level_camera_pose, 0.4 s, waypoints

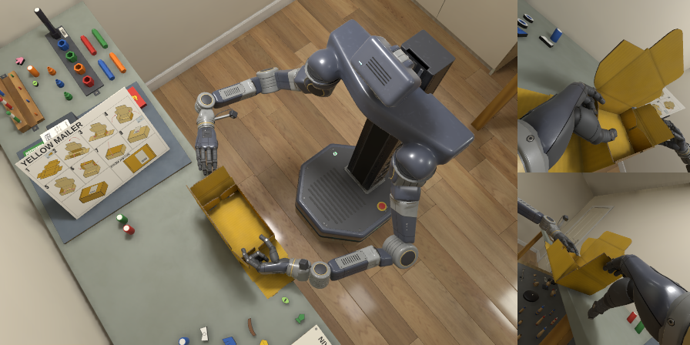R -237 1413 539, 0 63 -78, 15 -77 -62, 87, tips 15 -3 125, 21 98 126, 4 100 125, -12 100 122, -28 99 105. L -92 1421 261, -59 11 80, 81 -4 59, 38, tips 16 -10 125, 17 -83 126, 6 -44 73, -10 -41 65, -21 -40 59. Base. Camera 2372, -5 94 34, 100 5 0
R441853385500563422515423438087t500500500i500500500m500500500r500500500l500500500 L477855315441511580581496559038t500500500i500500500m500500500r500500500l500500500 B500500500

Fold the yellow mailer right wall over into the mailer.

R447848372505569428518429432051t501526501i500487502m500492500r500495500l500498501 L477856315442511581581495559038i498499500
